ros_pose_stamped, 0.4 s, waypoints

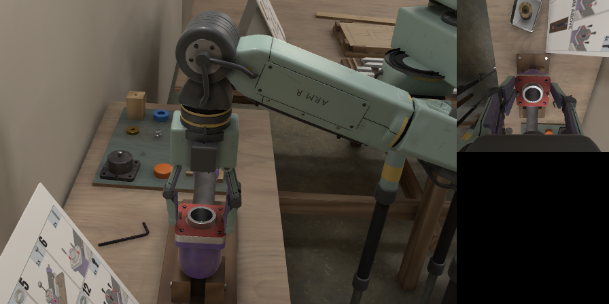R 696 178 188, 0 0 -100, 94 -34 0, 65. Camera 898 758 666, -32 -79 -52, -94 34 6
pose: {position: {x: 0.6959, y: 0.1783, z: 0.1877}, orientation: {x: -0.818, y: -0.575, z: 0.001, w: 0.001}}
gripper: {position: 0.0651}

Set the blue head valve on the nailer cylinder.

pose: {position: {x: 0.6747, y: 0.0411, z: 0.2110}, orientation: {x: -0.767, y: -0.642, z: 0.003, w: 0.000}}
gripper: {position: 0.0545}
